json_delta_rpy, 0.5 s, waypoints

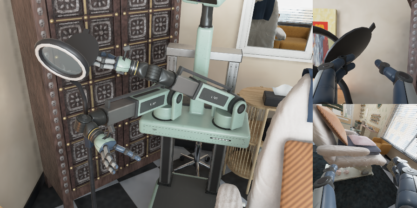R 666 -205 1092, 42 86 -29, 89 -33 32, 126, tips 0 -75 146, 12 74 147, -12 74 147. L 426 -408 1401, 21 -94 28, -97 -23 -1, 46, tips 0 32 146, 12 -31 147, -12 -31 147. Camera 1454 57 1772, -87 -17 -47, -21 98 3

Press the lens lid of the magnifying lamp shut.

{"right": {"position": {"x": 0.9, "y": -0.2, "z": -0.6}}, "left": {"position": {"x": 41.8, "y": -15.9, "z": 37.8}, "rotation": {"roll": 1.1, "pitch": 10.7, "yaw": 0.0}, "thumb": {"thumb_x": 0.0, "thumb_y": 0.4, "thumb_z": -0.5}, "index": {"index_x": 0.0, "index_y": 0.2, "index_z": -0.2}, "middle": {"middle_x": 0.0, "middle_y": -0.3, "middle_z": -0.5}}}
